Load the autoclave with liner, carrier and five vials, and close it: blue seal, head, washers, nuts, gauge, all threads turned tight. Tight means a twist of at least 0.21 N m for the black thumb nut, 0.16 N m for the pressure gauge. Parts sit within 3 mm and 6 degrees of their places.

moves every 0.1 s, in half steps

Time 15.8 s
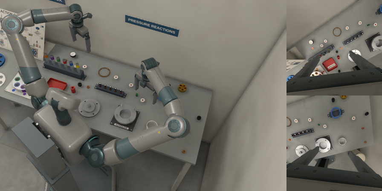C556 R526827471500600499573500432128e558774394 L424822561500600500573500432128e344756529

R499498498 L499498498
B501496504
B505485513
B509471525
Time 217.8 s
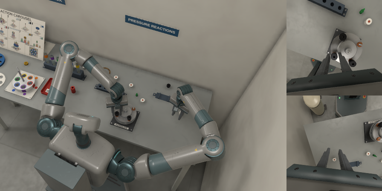C556 R576859457500600501422500563036e601788375 L484881471499600500595501530036e416785514

L498498498500448498500
L496498499500538500474
L498500498500608500500e498532517
L498500500500636500500
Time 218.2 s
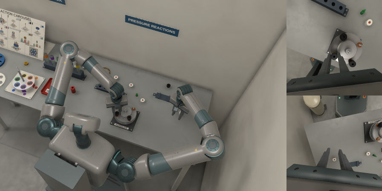C556 R576859457500600501422500563036e601788375 L484881471500600500599500512026e416785514

L498500500500644500500
L498500500500644500500
L498500500500644500500e496542519
L498500500500644500500
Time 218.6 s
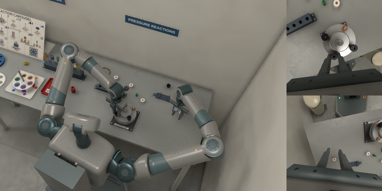C556 R576859457500600501422500563036e601788375 L483881471500600500576500435027e416792517

L498500500500644500500
L498500500500644500500e501536512
L498500500500644500500
L498500500500646500500
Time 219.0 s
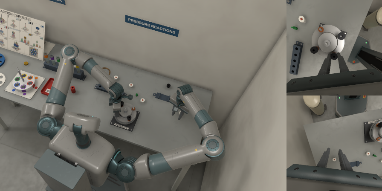C556 R576859457500600501422500563036e601788375 L483881471500600500502500400027e415798519

L498500498500646500500
L498500498500644500500e500534510
L498500498500644500500
L498500498500644500500
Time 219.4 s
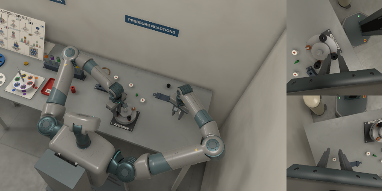C556 R576859457500600501422500563036e601788375 L483881471500600500427500431027e415803521

L498500498500644500500
L498500498500644500500e503530505
L498500498500644500500
L498500498500646500500
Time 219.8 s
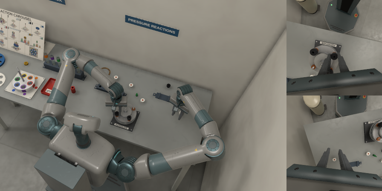C556 R576859457500600501422500563036e601788375 L484882471500600500400500508027e416808522

L498500498500646500500
L498500498500646500500e507528503
L498500498500644500500
L498500498500644500500
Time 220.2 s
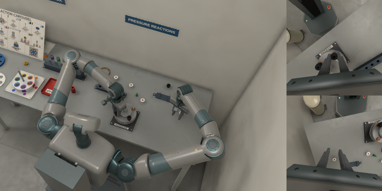C556 R576859457500600501422500563036e601788375 L484882471500600500440500580027e416813523

L498500498500644500500
L498500498500644500500e505526503
L496500499500644500500
L496500499500638500500
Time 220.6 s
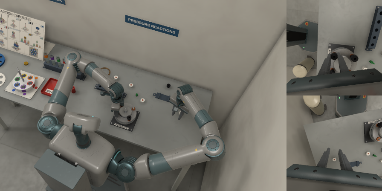C556 R576859457500600501422500563036e601788375 L484882471500600500518500598027e417817523

L496500499500598500500
L496500499500554500500
hold
hold
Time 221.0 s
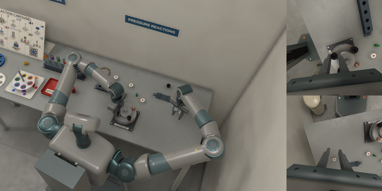C556 R576859457500600501422500563036e601788375 L484882471500600500550500587027e417819523

hold
hold
L496498499500452500510
L496496499500404500500e499480496
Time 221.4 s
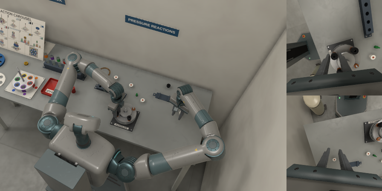C556 R576859457500600501422500563036e601788375 L483882471500600500539500592037e417819523

L498490500500366500500
L498484500500354500500
L500478498500352500500
L498476498500352500500e494458493
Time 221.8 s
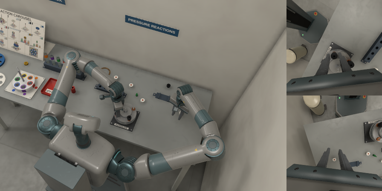C556 R576859457500600501422500563036e601788375 L483880471500600499468500595037e416814523

L498480498500352500500e494452491
L498488498502352500476
L498494498500352500500
L498498498500354500500
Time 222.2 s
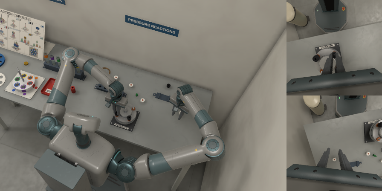C556 R576859457500600501422500563036e601788375 L484877471500600500404500528013e415807521

L498498500500354500500
L498498500500354500500e498466490
L498498498500352500500
L498498498500352500500
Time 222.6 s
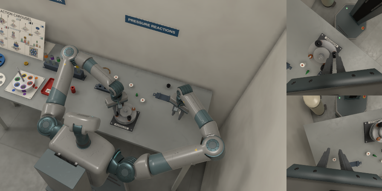C556 R576859457500600501422500563036e601788375 L484877471500600500416500446013e415801520

L498498498500352500500e499462488
L498498498500352500500
L498498498500352500500
L498498498500352500500
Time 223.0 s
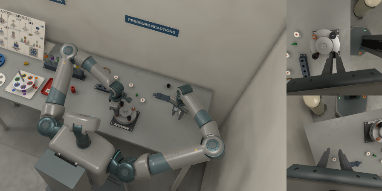C556 R576859457500600501422500563036e601788375 L484877471500600500486500401013e415795518

L496498501500352500500e499460484
L498498500500352500500
L496498501500352500500
L498500498500350500500e502458481
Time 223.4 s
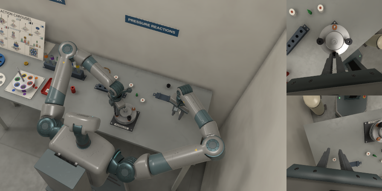C556 R576859457500600501422500563036e601788375 L484877471500600500566500424013e415788515

L498500498500348500500
L498498498500346500500
L498498498500346500500e504452472
L496500499502346500500
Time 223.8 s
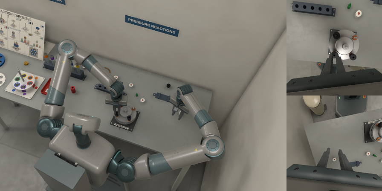C556 R576859457500600501422500563036e601788375 L484878471499600500600501503013e415780511

L498502498502362500500
L498510498500442500500
L498518500500536498500
L496522501500610498500e501552531
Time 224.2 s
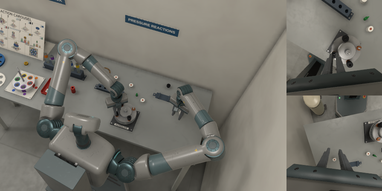C556 R576858457500600501422499563036e601788375 L484878471500600500596500529012e416776509

L496526501500642500500e503560534
L496532501500650502500e507562531
L496534501500652502500e507566531
L498536500500652500500e506566529
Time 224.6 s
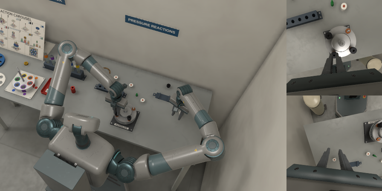C556 R576858456500600501422500563036e601788375 L484878471500600500585500448012e415783513

L498536500500652500500e506564527
L498536500500652500500e506562525
L498536500500652500500e507560523
L498536500500652500500
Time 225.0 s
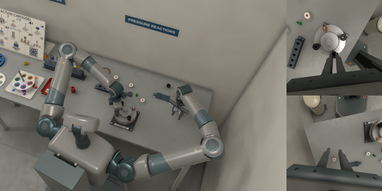C556 R576858457500600501422500563036e601788375 L483878471500600500516500401012e415790516

L498536500500652500500
L498536500500652500500
L500536500500652500500e506560519
L498536500500654500500e507554515
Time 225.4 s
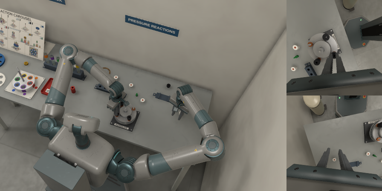C556 R576859457500600501422500563036e601788375 L484878471500600500436500423013e415796518

L498536500500654500500e505554515
L496536501500654500500e505554515
L494536501500654500500e505556515
L494536501500656500500e503556516
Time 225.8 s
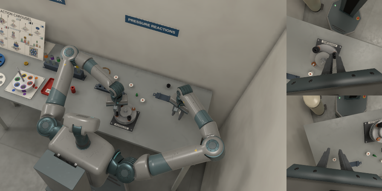C556 R576858456500600501422499563036e601788375 L484878471500600500400500499012e415801520

L494536501500656500500e505556513
L495536503500656500500e505552511
L495536503500654500500
L495536505500654500500
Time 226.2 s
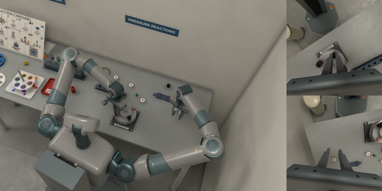C556 R576858456500600501422500563036e601788375 L484878471500600500434500575012e416805521

L495536503500646500500
L497536503500608500500
hold
L497536503500526500500
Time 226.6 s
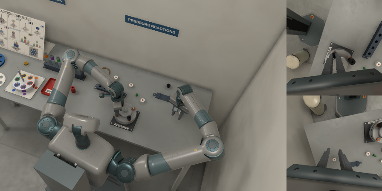C556 R576858457500600501422500563036e601788375 L484878471500600500482500598012e416810522

hold
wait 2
L496526501
L496516501
L498504500
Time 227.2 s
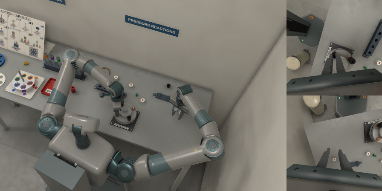C556 R576859457500600501422500563036e601788375 L484878471500600500485500599012e416810522

L498492500
L498476500
L498460500500502500500e495472495
L496452499
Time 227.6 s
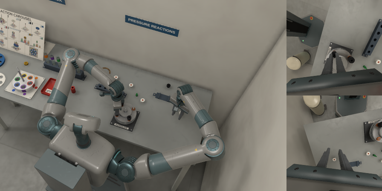C556 R576859457500600501422500563036e601788375 L484875471500600500486500599013e416808522

L496456499
L496470499
hold
hold
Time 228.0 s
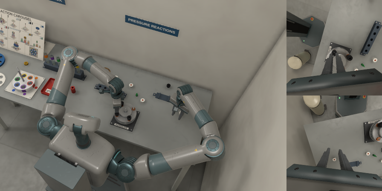C556 R576858457500600501422500563036e601788375 L483870471500600500486500599013e415804521

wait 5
L498500500
hold
hold
L498500498 B504499500
B514497500
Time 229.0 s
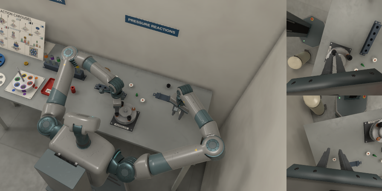C556 R576858457500600501422500563036e601788375 L484869472500600500487500599013e415804521

B527495500
B536493500
B539493500
B533494500
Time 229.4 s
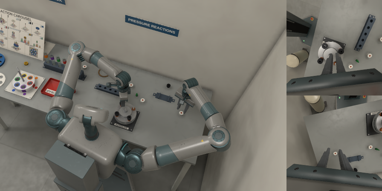C556 R587859470500600500422500563036e610788386 L494870484499600500486500599013e424804532

B519496500
hold
hold
hold
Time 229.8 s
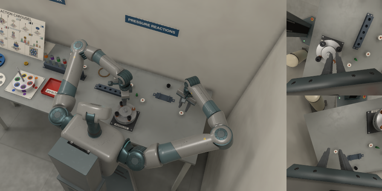C556 R587858470500600501422499563036e613788389 L495869485500600500487500599013e427803535

hold
hold
hold
hold
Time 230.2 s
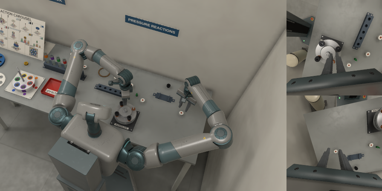C556 R588859472500600501422500563036e613788389 L495870486500600500486500599013e427804535

hold
hold
hold
hold
